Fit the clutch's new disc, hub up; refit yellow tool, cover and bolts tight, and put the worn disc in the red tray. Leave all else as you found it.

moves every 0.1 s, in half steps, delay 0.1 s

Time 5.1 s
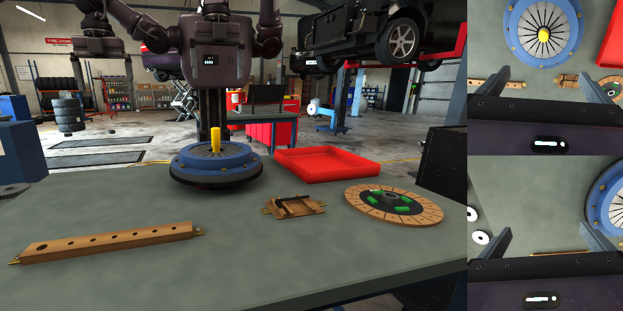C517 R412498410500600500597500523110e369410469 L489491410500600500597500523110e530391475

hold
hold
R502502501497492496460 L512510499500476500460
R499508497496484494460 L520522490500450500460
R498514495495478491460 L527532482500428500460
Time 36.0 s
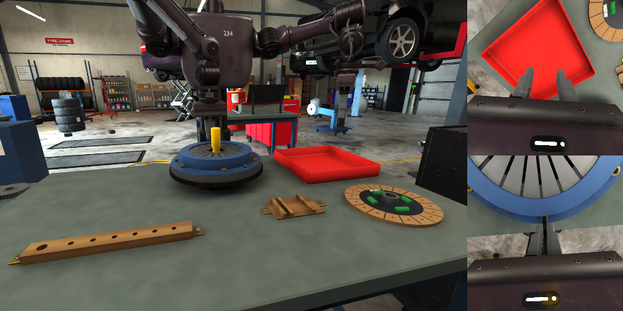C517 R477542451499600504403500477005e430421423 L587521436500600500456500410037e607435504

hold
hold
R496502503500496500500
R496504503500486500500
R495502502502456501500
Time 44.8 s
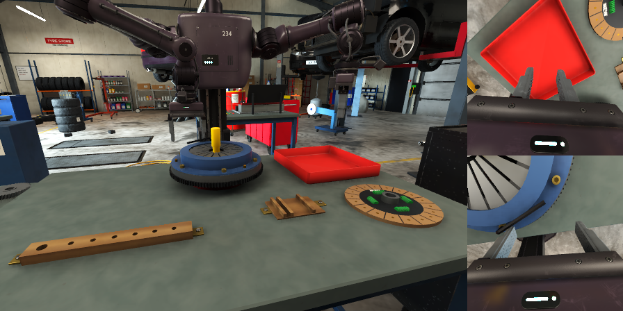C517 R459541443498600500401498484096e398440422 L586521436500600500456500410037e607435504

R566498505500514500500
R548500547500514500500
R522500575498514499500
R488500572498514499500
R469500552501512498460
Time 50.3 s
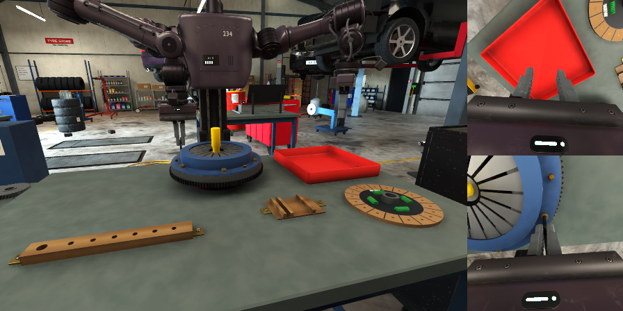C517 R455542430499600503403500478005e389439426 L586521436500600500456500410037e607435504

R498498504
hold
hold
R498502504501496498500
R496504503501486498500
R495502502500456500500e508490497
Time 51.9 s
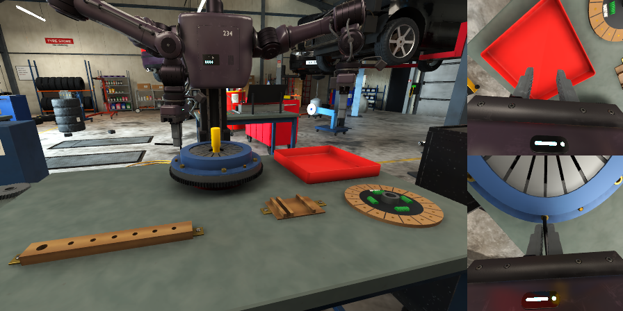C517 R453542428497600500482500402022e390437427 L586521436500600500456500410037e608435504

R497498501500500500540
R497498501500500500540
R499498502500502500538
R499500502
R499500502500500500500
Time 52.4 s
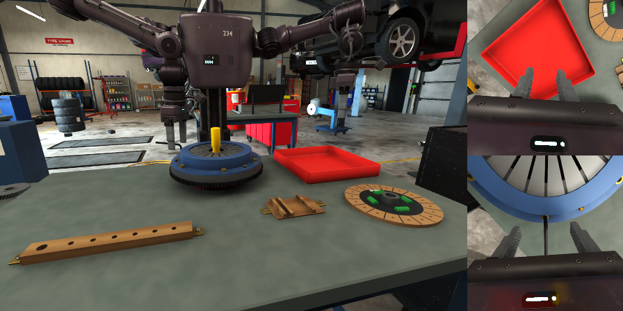C517 R453542428497600501482500402087e390437427 L586521436500600500456500410037e608435504

hold
hold
hold
hold
hold
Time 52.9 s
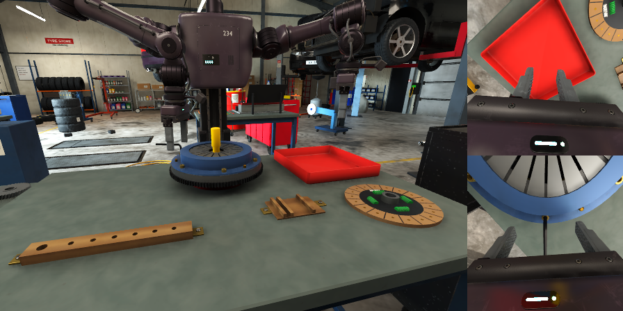C517 R453542428497600501482500402096e390437426 L586521436500600500456500410037e607435504

R476498466497500496500
R454498434495500493500e435516538
R453502431497506483500e420534552
R469508441503512475500e429546550
R496510447505508471500e455542534
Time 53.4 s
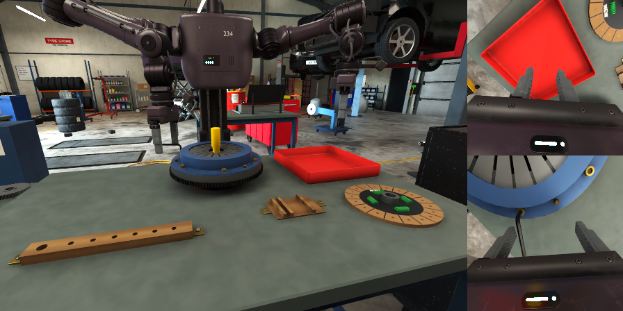C517 R446542417504600499480500402096e378441434 L587521436500600500456500410037e608435505

R522512453503502470500
R530506470501502480500
R525498490
R522492500
R519490502
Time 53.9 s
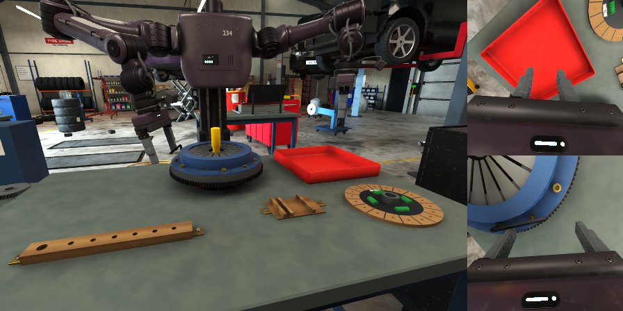C517 R450544407523597501477507403096e373447438 L586521436500600500456500410037e607435504

R510494503
hold
hold
R508492520500526527500
R519486538501548549500
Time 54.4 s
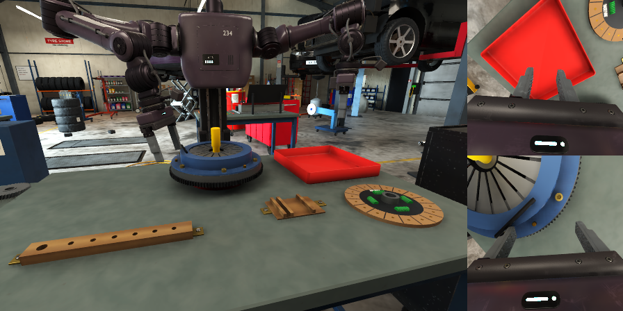C517 R452543407520598501473506404096e378446433 L586521436500600500456500410037e608435504

R523488553498540537500
R512494563498524513500e535492481
R477498567499518502500
R440500556500516500500
R423502521501516498500
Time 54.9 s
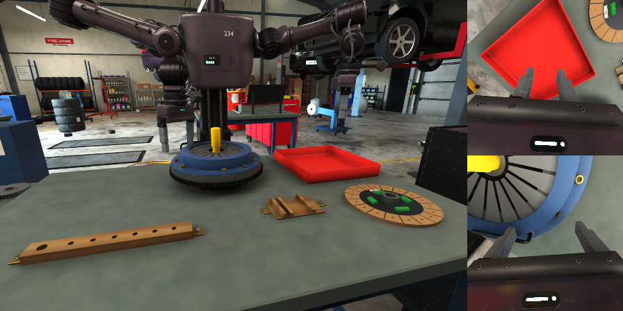C517 R454541420499600498448497415096e387443427 L587522436500600500456500410037e608435505

R428502483501514498500
R456500452502514501500
R485500438501516503500
R513500451500516500500
R529498472500514500500
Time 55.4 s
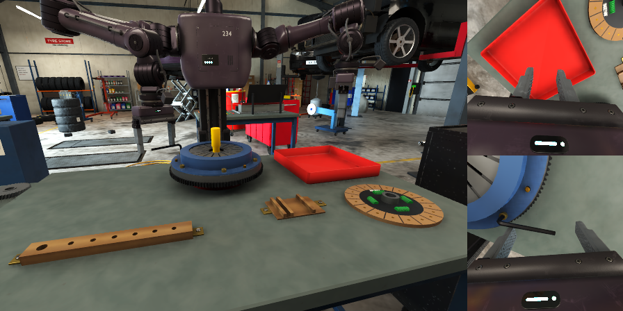C517 R440542415499600499435498424096e376445435 L586521436500600500456500410037e607435504

R529494490
R523492502498504499500
R526496515498514499500e521492484
R531500528500524500500
R527500551500522500500
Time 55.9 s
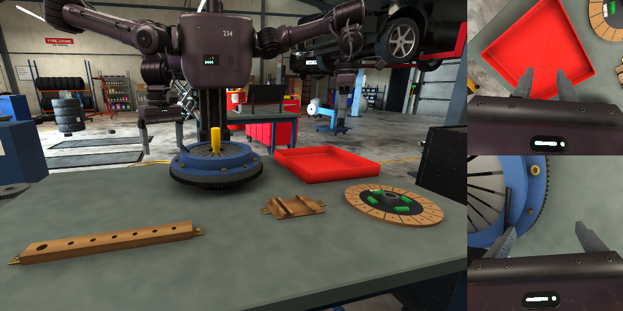C517 R448541412499600499427498431096e382444430 L586521436500600500456500410037e608435505

R512500572500518500500
R470500568500516500500
R432500550500516500500
R423502512500514500500
R439502475500514500500
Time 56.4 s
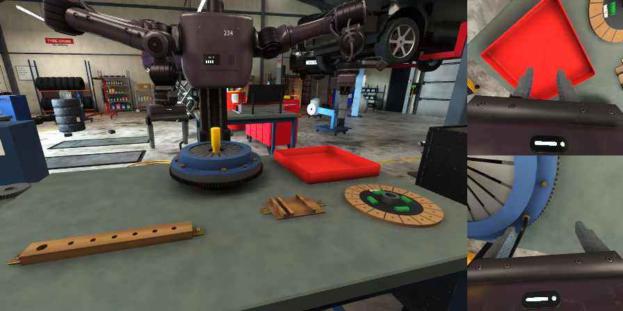C517 R445541427498600499416498446096e377446434 L587521436500600500456500410037e608435505

R478502445500516500500
R518500435500514500500e532488471
R553496463502514501500
R569492504500516500500
R553494547498516499500
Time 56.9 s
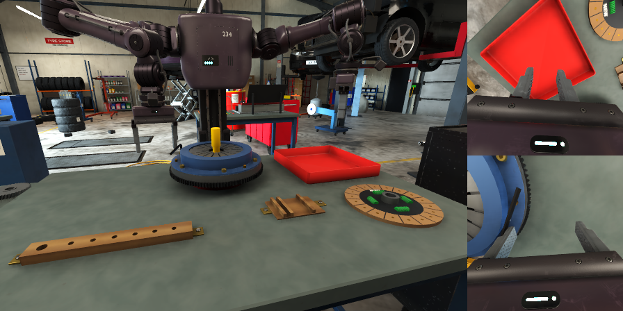C517 R445541416498600500409498460096e381445431 L586521436500600501456500410037e607435504

R521498577500514500500
R474500574500514500500
R435502553500516500500
R426502511500516500500
R440502472500514500500
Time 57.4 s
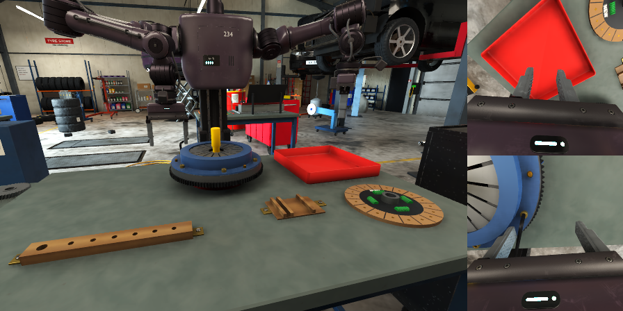C517 R443541430498600499404498472096e375447435 L587521436500600500456500410037e608435505

R479502446500514500500e496494505
R520500439500514500500e534484465
R553496463500516500500
R568494501500516500500
R553494547500514500500
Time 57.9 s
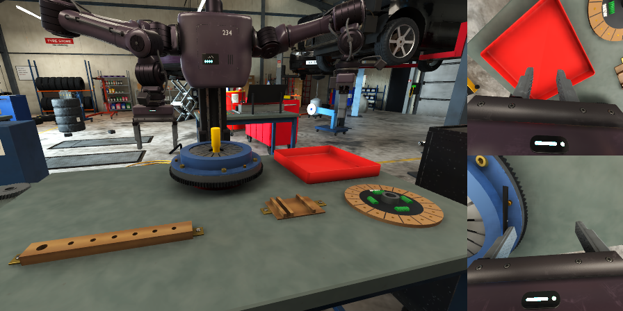C517 R441541419498600500401498487096e376446435 L586521436500600500456500410037e607434504

R527498577500514500500
R491500574498516499500
R468500553500514500460
R491500520501508498460
R528500491501504498460
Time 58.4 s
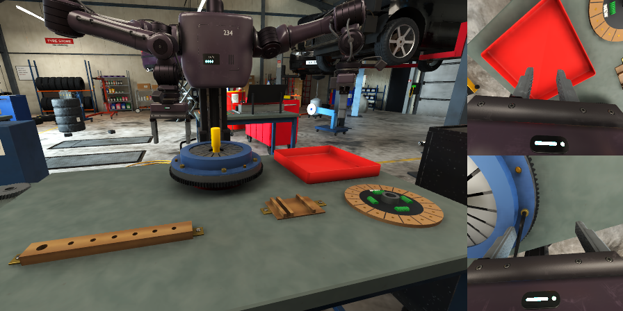C517 R446541434498600500400498501096e378448433 L586521436500600500456500410037e608435505

R550498479501500498500e548488465
R550498479
R529498490499500497460
R506498501499500497460
R496498505499500497460
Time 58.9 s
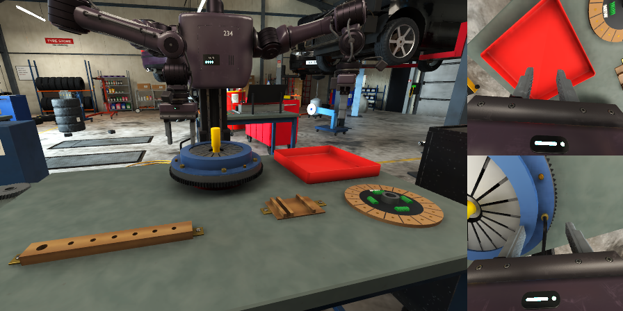C517 R456541430499600500400499502058e387446427 L587522436500600500456500410037e607435504

R495498502500500500460
R497500501500500500460
R500500500500500500460
R499500502500500500472
hold
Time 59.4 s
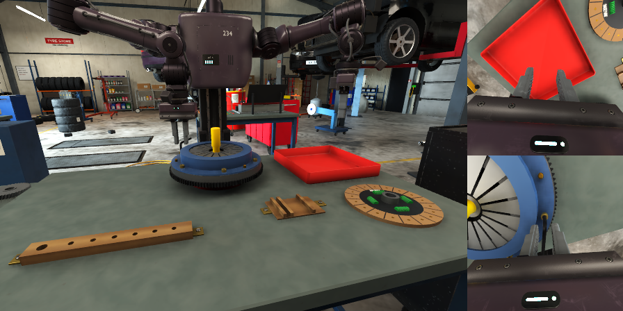C517 R455541430500600500400500502016e387446427 L586521436500600500456500410037e607435504

hold
hold
hold
hold
R496498500503456499500
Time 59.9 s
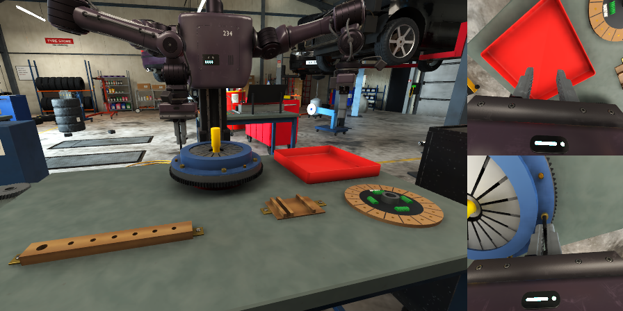C517 R455541430500600500400500502005e387446427 L586521436500600500456500410037e608435504

R490498497505410498500
R490498497507396499500
R491500496504396502500e514486493
R494500495500396500500e516482494
R495498496500404500500
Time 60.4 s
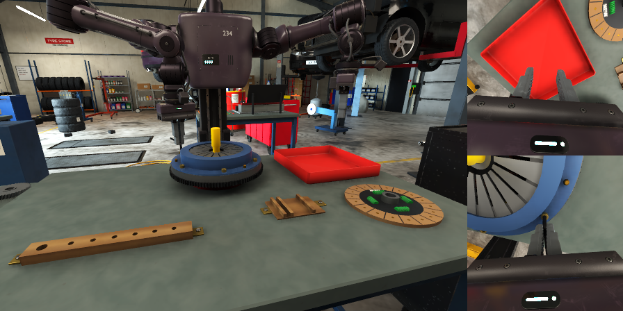C517 R453541430498600504425501434005e387445427 L586521436500600500456500410037e607435504

R496496498500440500500
R497494501
R499492502
R499490502
R499490502
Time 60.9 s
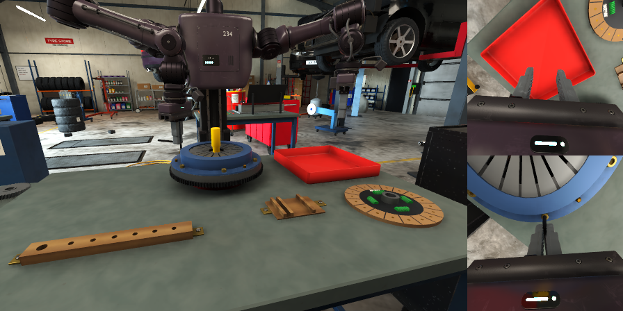C517 R453540429496600503462501408005e388442427 L586521436500600500456500410037e607435505

R498488499500506500500
R493478481500544500500e497476507
R489470459500584500500e489474513
R491478449500600500500e487494509
R499492446500602500500e496508500
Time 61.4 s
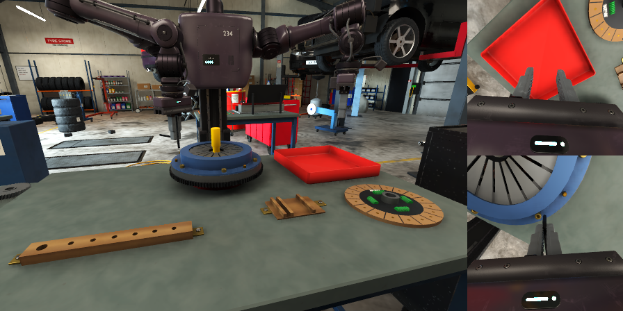C517 R452535424498600504434501425005e386438429 L586521436500600500456500410037e608435504

R509500444500602500500e511508492
R520500445500602500500e518508486
R530498446497602501500e532510480
R538498449499602502500e543500476
R545498453500602500500e547494476
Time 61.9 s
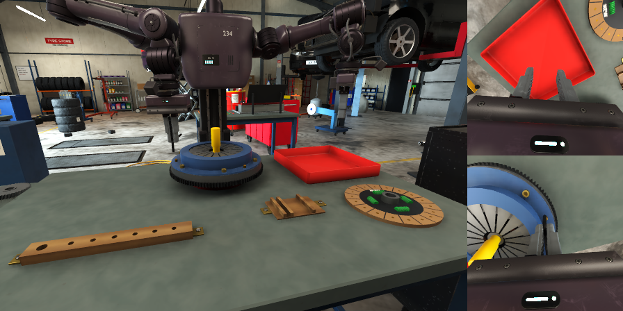C517 R456534408502600504401501514005e388441427 L586521436500600500456500410037e607435504

R545498457498596499500e546498478
R529500476498560499500e529506485
hold
R496498503
hold
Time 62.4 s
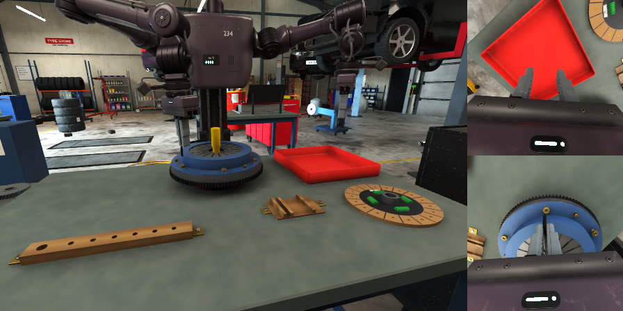C517 R465534399504600502430501572005e397440423 L587521436500600500456500410037e608435505

R497498501500500500500
hold
R497508501508500493500
R495524502521502479500
R491530500525502474500
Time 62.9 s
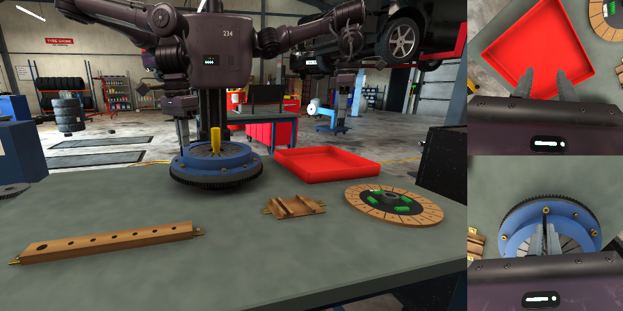C517 R465535399506600504430501572005e396441423 L587521436500600500456500410037e608435505

R491524500516500481500
R496514500507500490500
R499508502
R497502501
R496502498
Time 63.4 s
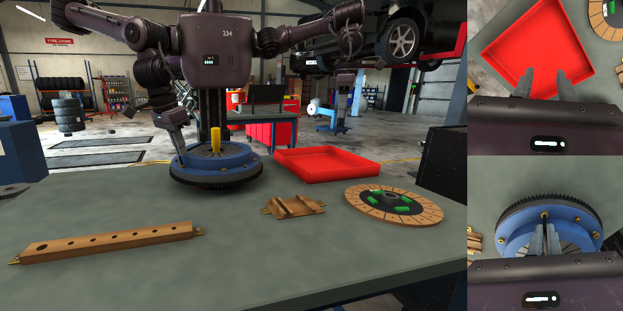C517 R464540399520596518431501573005e391447424 L586521436500600500456500410037e608435505

R495502497496498505500
R497502501487494514500
R501502503482498520500
R505502504479508521500
R505502504484510515500
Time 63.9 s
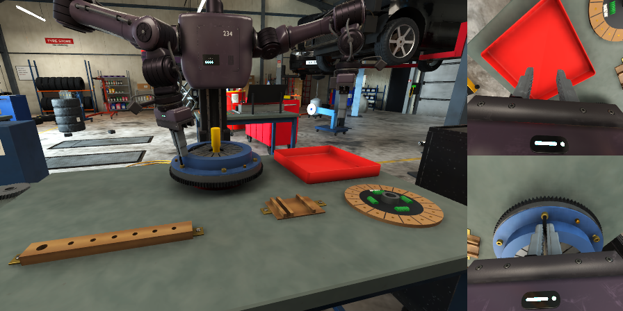C517 R464541399509599508430500572005e396445422 L586521436500600500456500410037e607435505

R500502504493500505500
R498500504497494501500
hold
R499498502
hold
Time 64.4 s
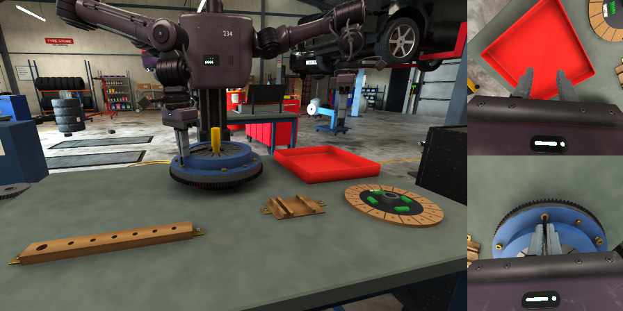C517 R464542399504600502431501572005e397445422 L586521436500600500456500410037e607435505

hold
R499502502500496500500
R498504504501486498500
R496502505501456498500e510488498
R493500505500424500500
R491500505500408500500
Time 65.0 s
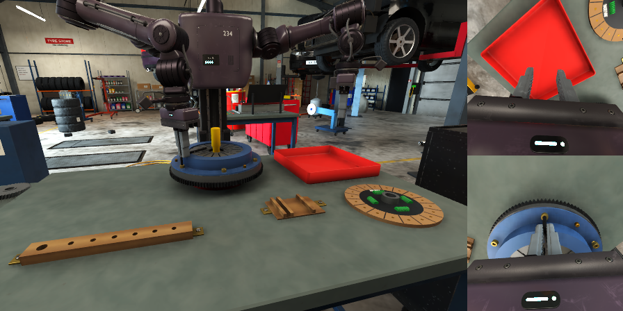C517 R464542400504600504420501560005e398443422 L586521436500600500456500410037e608435505

R492500503500402500500
R490500502500400500500e517478497
R491500500499408497540e516478499
R496500500501444498540
R497500501500480500540
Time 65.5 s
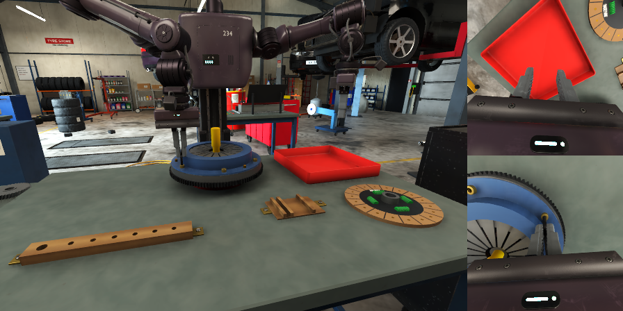C517 R462542400499600505403501474005e401438421 L586521436500600500456500410037e608435504

R499500502498498499540
R499500502498500499540
R499498502500500500540
R498498504500500500540
R498500504500502500540
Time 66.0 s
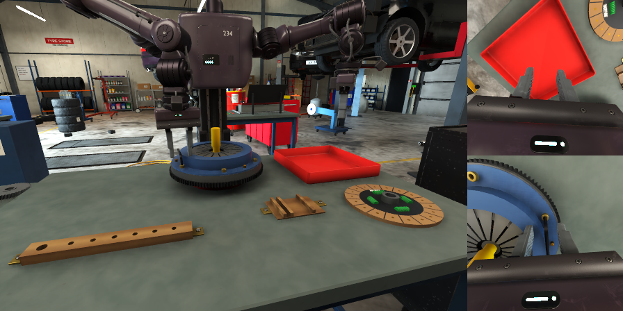C517 R462542400499600505406501466045e402437421 L586521436500600500456500410037e608435505

R497500501500502500540
R497498501500500500540
R497500501500500500540
hold
hold
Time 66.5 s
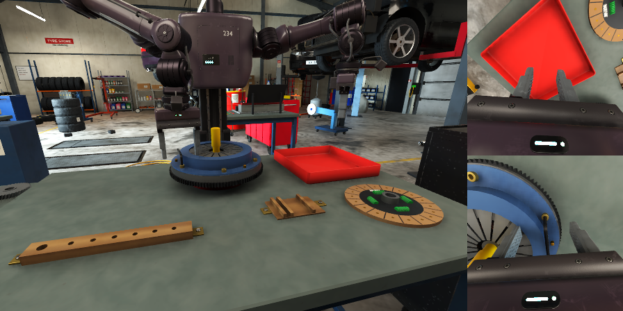C517 R462542400499600505406501466085e402437421 L586521436500600500456500410037e608435505

hold
hold
R499498502
hold
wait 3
R455496505493500501500
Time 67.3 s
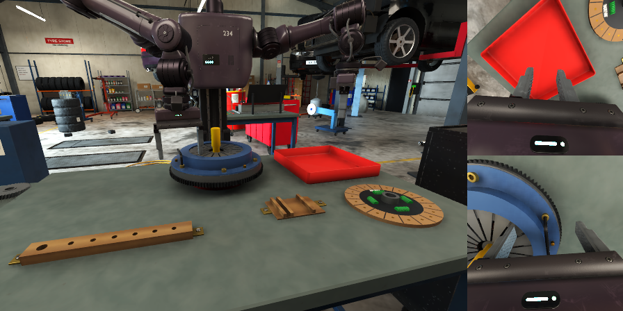C517 R462542400499600505406501466096e402437421 L586521436500600500456500410037e608435505

R417496507488500501500
R420496506491506500500
R439498498497512501500
R454500471500514500500
R472502447503516499500e496518498
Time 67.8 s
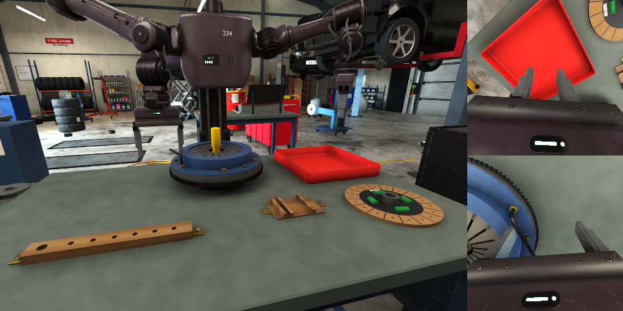C517 R446541400498600499404498471096e388437428 L586521436500600500456500410037e608435505

R511508439513516495500e537526473
R546512445526514492500
R558512472529508490500
R549510504525502490500
R529504518514500493500
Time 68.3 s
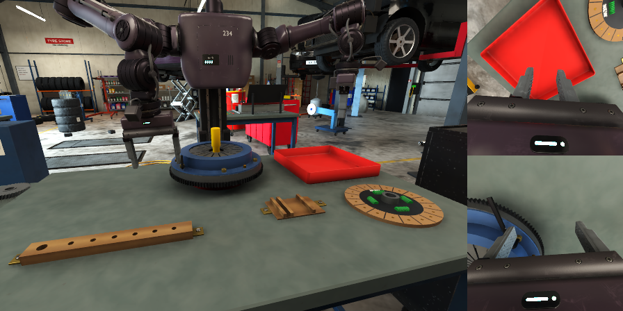C517 R451544387504599516402507483096e398443422 L586521436500600500456500410037e607435504

R515498520
R508494520
R507490517
R505492509
hold
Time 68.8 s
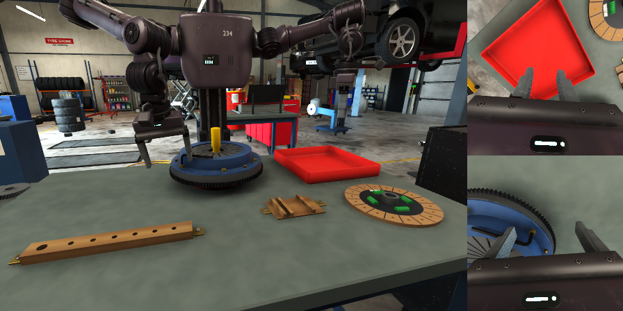C517 R457544391507597522402511484096e400444420 L586521436500600500456500410037e608435505

hold
hold
hold
hold
hold
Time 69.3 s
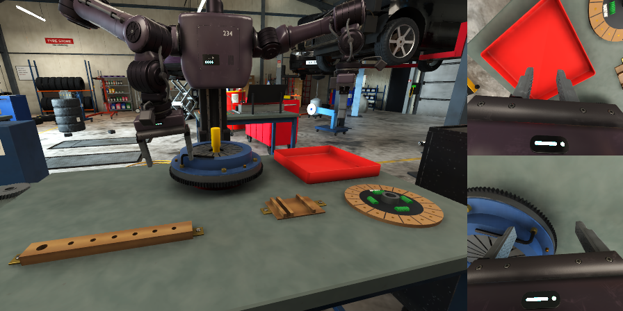C517 R457543391507597522402511484096e400444420 L586521436500600500456500410037e608435505

R496498503
hold
hold
R498500504
hold
R499496520488514507500
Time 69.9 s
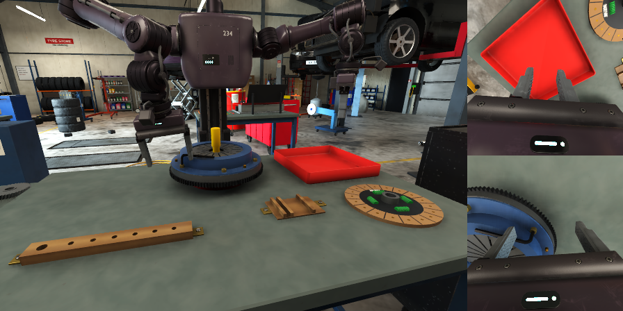C517 R457543392507597522402511484096e400444421 L586521436500600500456500410037e608435505

R502488547466538519500
R490482568462544519500
R465490574480530510500
R445496551495520502500
R433502515502516501500
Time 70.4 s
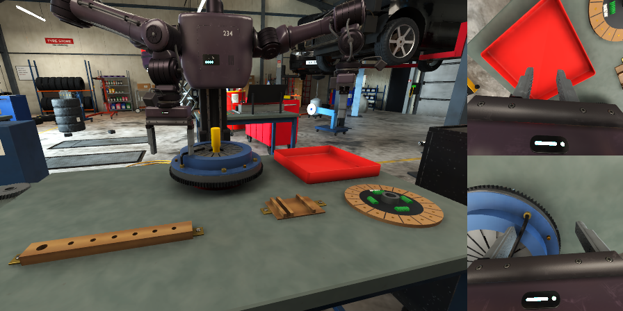C517 R454541404498600500400498510096e390443425 L587521436500600500456500410037e608435505

R443504480502514501500
R469502450502514501500
R503500442500514500500
R541498455500514500500
R558498481499516502500
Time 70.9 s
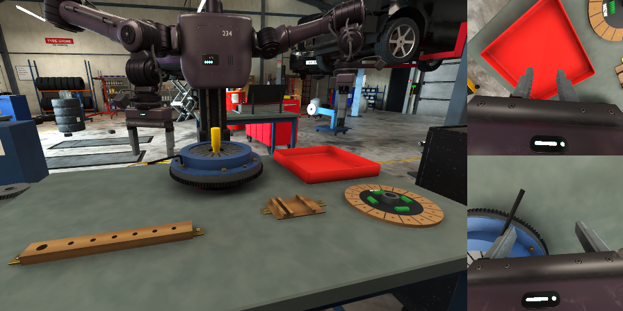C517 R444542397498600501403498524096e385444428 L586521436500600500456500410037e607435504

R555498506499516502500
R543498521498512499500
R527494522
R516492527501508498500
R510496549501518498500e497498501
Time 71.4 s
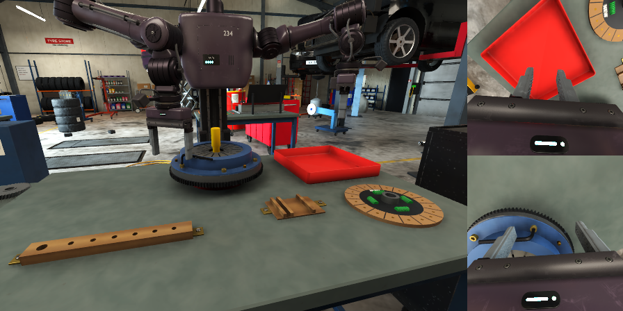C517 R457541398498600500406498535096e394445423 L587521436500600500456500410037e608435505

R493502565500524500500
R464502565500520500500
R442500543500516500500
R430500502500516500500
R447502462502516501500
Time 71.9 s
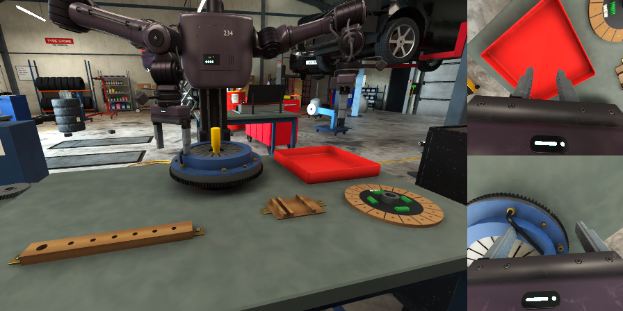C517 R450541411498600501415498553096e383446429 L587521436500600500456500410037e608435505

R491502436502514501500
R535500441500514500500
R568500475500514500500e565494462
R571498518500516500500e561488469
R546494566497516501500e528490487
